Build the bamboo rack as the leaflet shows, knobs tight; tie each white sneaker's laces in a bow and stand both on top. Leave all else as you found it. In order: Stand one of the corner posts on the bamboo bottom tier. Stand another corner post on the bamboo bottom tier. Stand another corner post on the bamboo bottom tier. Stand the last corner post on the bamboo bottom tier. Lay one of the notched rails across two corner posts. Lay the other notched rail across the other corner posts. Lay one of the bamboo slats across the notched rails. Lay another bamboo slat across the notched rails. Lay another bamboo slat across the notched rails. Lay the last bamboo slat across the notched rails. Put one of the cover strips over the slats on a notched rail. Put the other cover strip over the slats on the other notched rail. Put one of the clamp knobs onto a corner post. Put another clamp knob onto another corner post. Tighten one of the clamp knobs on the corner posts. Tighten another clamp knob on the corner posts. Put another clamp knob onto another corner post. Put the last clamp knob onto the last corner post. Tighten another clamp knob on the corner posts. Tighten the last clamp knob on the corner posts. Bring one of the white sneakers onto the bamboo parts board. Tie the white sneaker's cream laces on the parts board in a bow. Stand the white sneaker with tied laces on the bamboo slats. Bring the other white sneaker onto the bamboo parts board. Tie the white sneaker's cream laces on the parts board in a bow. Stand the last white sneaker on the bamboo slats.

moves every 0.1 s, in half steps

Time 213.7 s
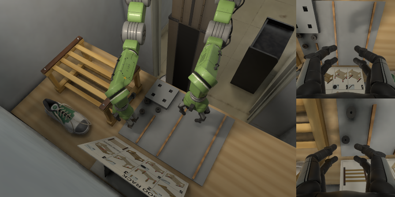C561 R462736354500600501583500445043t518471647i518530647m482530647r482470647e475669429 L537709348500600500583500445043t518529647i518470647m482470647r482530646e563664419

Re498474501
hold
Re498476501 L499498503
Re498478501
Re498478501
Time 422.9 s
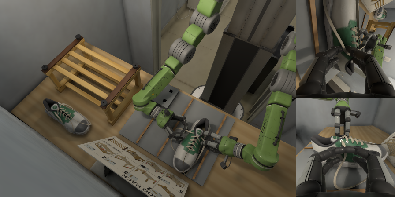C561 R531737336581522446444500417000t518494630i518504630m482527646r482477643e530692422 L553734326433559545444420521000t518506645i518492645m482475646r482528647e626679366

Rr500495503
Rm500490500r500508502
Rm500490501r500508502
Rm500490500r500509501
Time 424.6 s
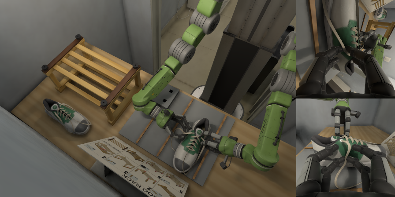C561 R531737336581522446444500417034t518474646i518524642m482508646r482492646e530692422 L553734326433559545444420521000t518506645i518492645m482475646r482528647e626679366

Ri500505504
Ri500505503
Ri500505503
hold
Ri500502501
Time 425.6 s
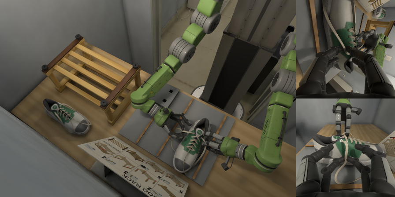C561 R528734338580529447445497416053t518462647i518531647m482508646r482492646e530691423 L554731323433559545446420525000t518506646i518492645m482475646r482526647e627678364

R466452508497488538500 L519446472488508506500
R473452505491484543500 L518440477482510505500
R482456500486480543500 L515438481479510504500
R487458497484476544500 L512438485479508502500
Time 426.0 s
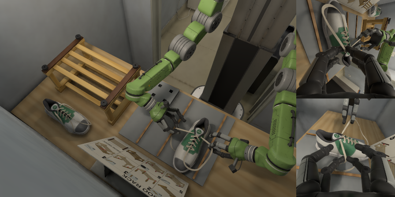C561 R522725339574549453458478412053t518462647i518531647m482508646r482492646e530687423 L557719317433562541451422538000t518506646i518492645m482475646r482526647e627673363

R487456496485476546500 L509436486480508501500
R487456496485476546500 L505434493480508501500
R488456495485476546500 L503434496481508503500
R487458493484474544500 L498436505483508502500
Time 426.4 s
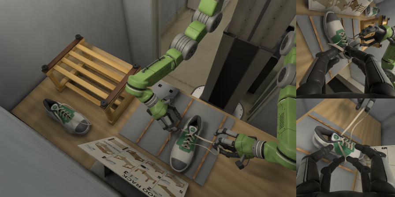C561 R519717338561567459485459410053t518462647i518531647m482508646r482492646e531684421 L559706315434567535454427552000t518506646i518492645m482475646r482526647e628668365

R489460492483470540500r500504498 L495434512485508501500
R490462489483466538500 L490436516486508503500
R490464485485462537500 L489438517486508503500
R491464482486460534500 L488438520488508502500
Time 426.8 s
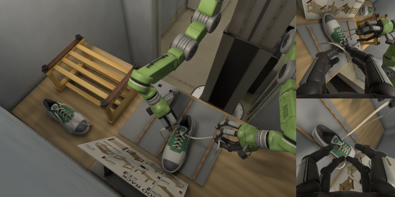C561 R516710336551578463515450415053t518462647i518531647m482507646r482490646e531680416 L557694317435569532458432561000t518506646i518492645m482475646r482526647e628667367

R491464482487460531500 L490438519488508504500
R492464484485460532500e494486467 L490442516488508504500
R492464484485460532500 L490448516490506503500
R495464482487458531500 L495466512494504501500
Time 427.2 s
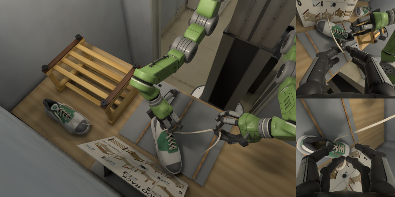C561 R513703331540586470555451433053t518462647i518531647m482507645r482490647e530677410 L554681320435571528463438569000t518506646i518492645m482475646r482526647e626667367

R498464479486458530500
R503464476486456525500e500468469
R504466473488454524500e501458470 Le494536483
R504466473490454523500e501456468 Le494538483
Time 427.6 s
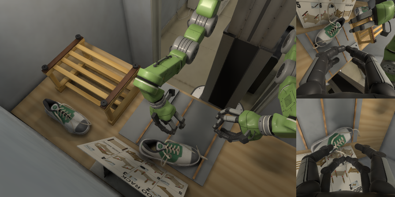C561 R513696326532591473582459460053t518462647i518531647m482506645r482493645e530669403 L554679321435571528464439570000t518506646i518492645m482475646r482526647e626666366

R504470473489454522500
R503468471489454522500e503462471 Le494526488
R502470474490458521500e505462475
R503480485493472513500
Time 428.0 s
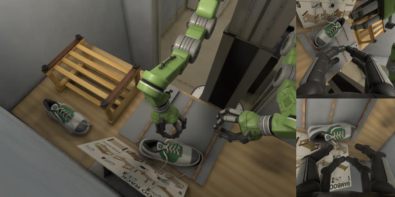C561 R513691320527593476595470488053t518462647i518531647m482506645r482493645e530662397 L554679321435571528464439570000t518506646i518492645m482475646r482526647e625671365

hold
R502498504
hold
hold
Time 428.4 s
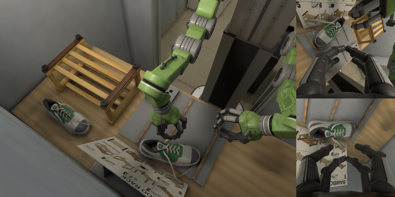C561 R513689319525594476596473497053t518462647i518531647m482506645r482493645e530661397 L554679321435571528464439570000t518506646i518492645m482475646r482526647e625670365

hold
hold
hold
hold
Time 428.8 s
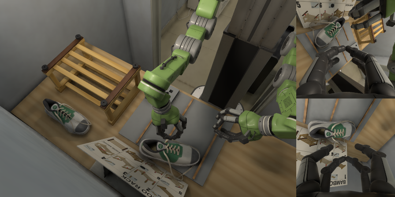C561 R513689319525594476596473497053t518462647i518531647m482506645r482493645e530661397 L554679321435571528464439570000t518506646i518492645m482475646r482526647e625670365

hold
hold
R493504526504516491500 L488508502493504499500t500514501i500488501m500505500r500494500
R485512549510534481500 L473518500487510497500t500519501i500483501m500500501r500499500
R476518567515548472500 L462524500484514495500t500522501i500478501m500493500r500506500
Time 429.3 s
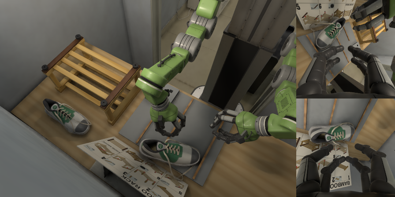C561 R512690323528593476593468485053t518462647i518531647m482506645r482493645e530661400 L552681321437572528466442574017t518517646i518484646m482477647r482523647e623671364

R473520575517554467500e486494557 L455526501479514495500t500519500i500480501m500486500r500514500
R473522579517556464500 L450534499477516494500t500518500i500481500m500483500r500517500e467522488
R476520580519556463500 L445538499475518495500t500518500i500481500m500482500r500518500e461524486
R479524574522556464500 L443540498474520493500t500518500i500481500m500482500r500518500e459520490
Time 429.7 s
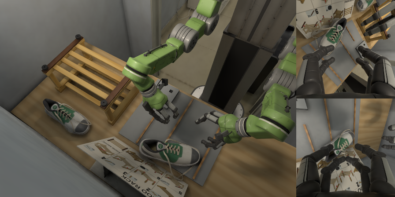C561 R508694337539588473573453451053t518462647i518531647m482506645r482493645e528662414 L543688320442578524472454584059t518538647i518464647m482463647r482537647e616675362

R483524567523556466500e496496527 L443538498474522493500t500518500i500481500m500482500r500519500e456516489
R492528558525554465500e501508540 L443540498474522493500t500516500i500482500m500483500r500518500e474510493
R499532550525554465500 L442540496474522493500r500512499
R506534542526552464500 L442540496476522492500
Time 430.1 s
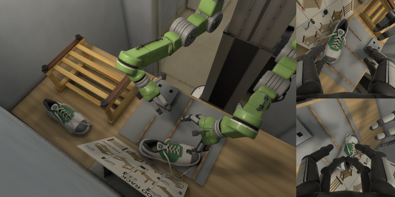C561 R505700351550580468528450418053t518462647i518531647m482506645r482493645e529663423 L529698319451585517487473595107t518561647i518439647m482440647r482561647e607676360

R509536538529550465500 L443540498478524491500
R509536536529550465500 L445540497478524491500
R511536535529550465500e503500514 L446538496478522491500e449506493
R511536535531548464500 L449536497479520490500
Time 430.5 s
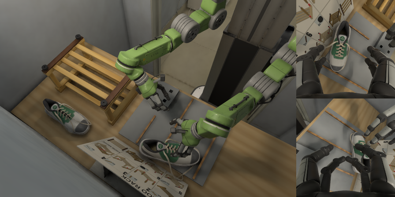C561 R507708358558573463483466407053t518462647i518531647m482506645r482493645e532664429 L517707319460591512503489599110t518563647i518437647m482438647r482563646e597676359

R511534535531546464500 L454530499482520491500
R514536536531546464500 L463528499484518495500
R512532532529542465500 L470522499487514496500
R508518520518526477500 L484512499
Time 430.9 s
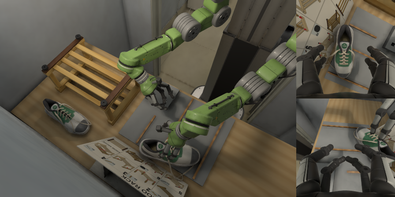C561 R509715365563565458448496415053t518462647i518531647m482506645r482493645e534667434 L508713318466594507516499599110t518563647i518437647m482438647r482563646e589674358

hold
R504500500
hold
hold
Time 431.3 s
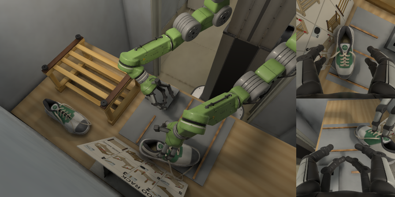C561 R510716366564564457444500417053t518462647i518531647m482506645r482493645e534668435 L507713318466594506516500599110t518563647i518437647m482438647r482563646e589674358

Re496548497
hold
hold
L488518504
L471540506
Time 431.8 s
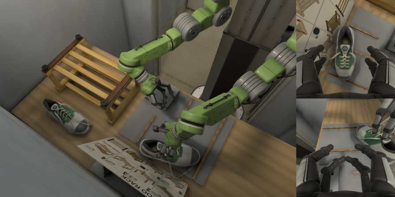C561 R510716366564564457444500417053t518462647i518531647m482506645r482493645e534668435 L506715318466594506516500599110t518563647i518437647m482438647r482563646e588674358

L462554509
L460556509
L470556507
L486550503
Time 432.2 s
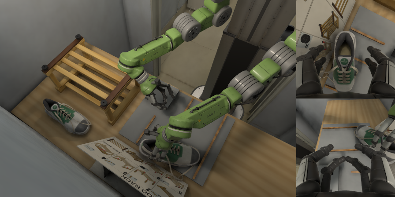C561 R509716366564564457444500417053t518462647i518531647m482506645r482493645e534668435 L497728320467594506516499599110t518563647i518437647m482438647r482563646e583673358

L496544502
L502540504
L504540503
R503498501 L503538501
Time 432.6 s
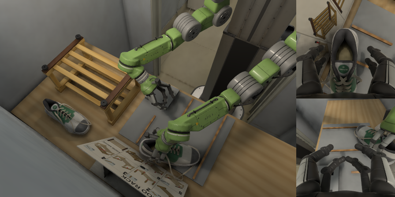C561 R510716366564564457444500417053t518462647i518531647m482506645r482493645e534668435 L497737320466594506516500599110t518563647i518437647m482438647r482563646e583675359

L502522499498500501500
hold
hold
hold
hold
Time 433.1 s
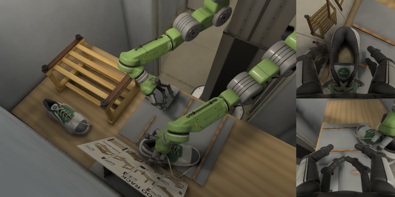C561 R510716366564564457445500417053t518462647i518531647m482506645r482493645e534668435 L497739320466594505516500599110t518563647i518437647m482438647r482563646e583675359

hold
L505498502
hold
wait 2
Lt500496500i500502500m500501500r500497501
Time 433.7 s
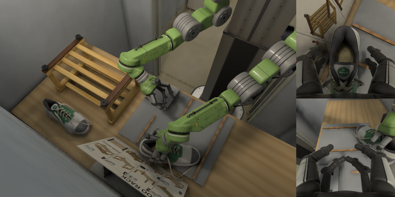C561 R510716366564564457445500417053t518462647i518531647m482506645r482493645e534668435 L497739320466594505516500599110t518563647i518437647m482438647r482563646e583676359

Lt500491500i500507500m500507500r500491501
Lt500488500i500511500m500511500r500488500
Li500511500m500511500r500489500
Lt500495500i500511500m500511500r500489500
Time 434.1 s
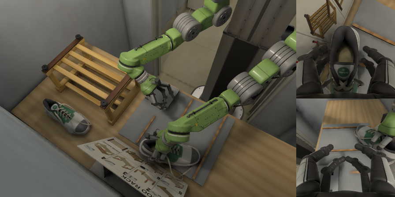C561 R510716366564564457444500417053t518462647i518531647m482506645r482493645e534668435 L497739320466594505516500599086t518551647i518448647m482449647r482551647e583676359

Lt500497500i500511500m500511500r500489500
Lt500496500i500511500m500499500r500489500
Lt500494500i500511500r500489500
Lt500492500i500510500r500501500
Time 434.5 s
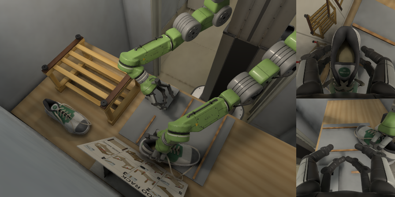C561 R510716366564564457445500417053t518462647i518531647m482506645r482493645e534668435 L497739320466594505516500599071t518545647i518458647m482449647r482543647e583676359

Lt500492500i500499500
L503498501t500492500
Lt500496499i500509499m500508500r500490499
R503498501 Lt500485497i500529494m500526498r500473496
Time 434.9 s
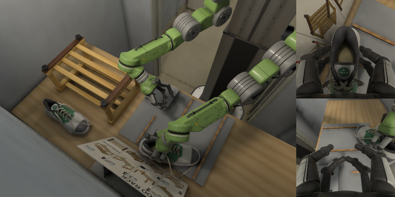C561 R510716366564564457444500417053t518462647i518531647m482506645r482493645e534668435 L497739320466594505516500599067t518540647i518458647m482451647r482542647e583676359

Lt500475493i500544486m500542492r500460489
Lt500472492i500546484m500544490r500457487
Lt500472493i500545485m500542491
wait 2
L506480503
L509460504
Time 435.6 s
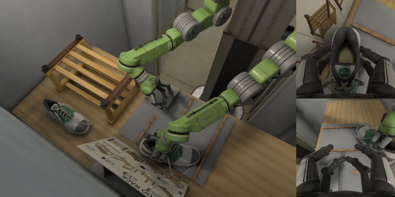C561 R509716366564564457444500417053t518462647i518531647m482506645r482493645e534668435 L498738320467594505516500599063t518539646i518460646m482453647r482541647e584676359

L509446504
L512440505
L512442505
L509450504
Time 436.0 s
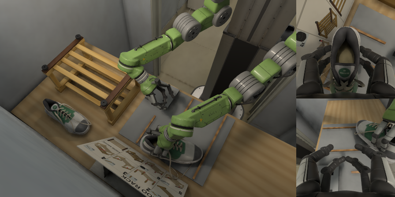C561 R510716366564564457445500417053t518462647i518531647m482506645r482493645e534668435 L499728321466594505516500599063t518539646i518460646m482453647r482541647e586676360

L506468503
hold
hold
hold
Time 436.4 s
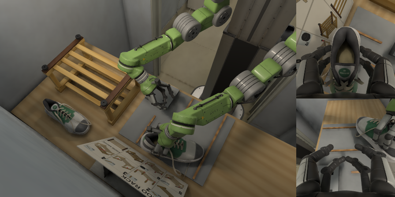C561 R509716366564564457445500417053t518462647i518531647m482506645r482493645e534668435 L500724321466594505516500599063t518539646i518460646m482453647r482541647e586675360

hold
hold
hold
hold
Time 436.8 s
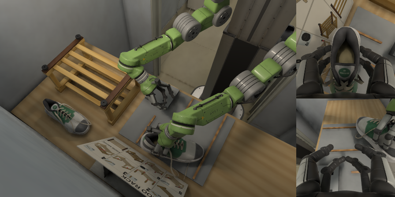C561 R509716366564564457444500417053t518462647i518531647m482506645r482493645e534668435 L500724321466594505516500599063t518539646i518460646m482453647r482541647e586675360

hold
hold
hold
hold
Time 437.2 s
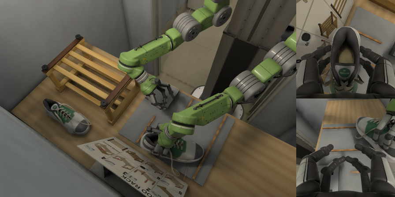C561 R509716366564564457445500417053t518462647i518531647m482506645r482493645e534668435 L500724321466594505516500599063t518539646i518460646m482453647r482541647e586675360

hold
hold
hold
hold
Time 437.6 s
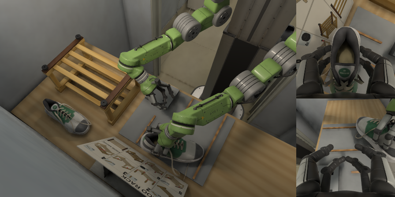C561 R509716366564564457445500417053t518462647i518531647m482506645r482493645e534668435 L500724321466594505516500599063t518539646i518460646m482453647r482541647e586675360

Rm500499499
Rt500493502i500509502m500512504r500489504
Rt500477503i500522503m500541507r500460507
Rt500467500i500538500m500554504r500446504
Rt500476499i500530499m500552498r500448498
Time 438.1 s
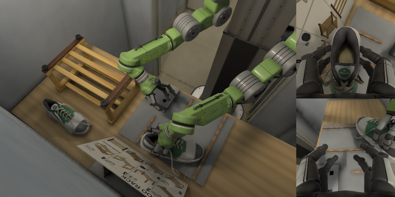C561 R509716366564564457444500417096t518440650i518552650m482540653r482460653e534668435 L500724321466594505516500599063t518539646i518460646m482453647r482541647e586675360

Rt500488498i500520497m500534494r500466494
Rt500495498i500510497
Ri500505498
Rt500497499i500503499
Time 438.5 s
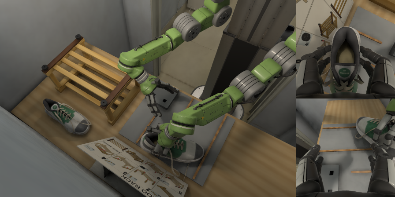C561 R509716366564564457444500417126t518427647i518573647m482573647r482427647e534668435 L500724321466594505516500599063t518539646i518460646m482453647r482541647e586675360

hold
Rt500510500i500495500m500496500r500504500 L511490499499498498500
Rt500513500i500489500m500490500r500510500 L524476494499490498500
Rt500511500i500488500m500488500r500511500 L540462491499484498500
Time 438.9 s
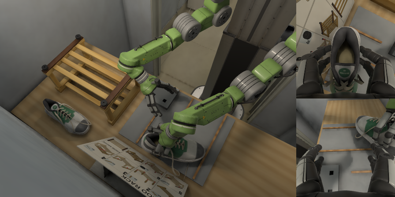C561 R509716366564564457445500417117t518435647i518568647m482568647r482431647e534668435 L502723321466594504513500599063t518539646i518460646m482453647r482541647e587676360

Rt500508500i500489500m500489500r500510500 L552452487500480500500
Rt500506500i500488500m500489500r500510500 L559448483500476500500e529512503
Rt500505500i500488500m500489500r500510500 L559448483499476498500e527510500
Rt500505500i500488500m500489500r500510500 L559450483501476497500
